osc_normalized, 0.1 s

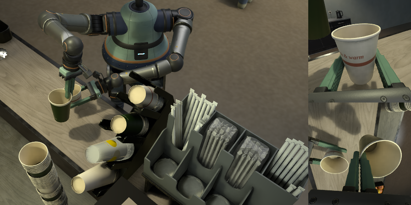R 509 -352 1282, 15 -22 -96, 61 -75 26, 3. L 429 -369 1148, 29 -95 -14, -96 -29 -1, 56. Camera 1353 -217 2258, -61 16 -78, 18 98 6

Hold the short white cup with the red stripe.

[0.051, -0.005, -0.114, 0.040, 0.031, -0.009, 1.00, 0.000, 0.000, 0.000, 0.000, 0.000, 0.000, -0.38]
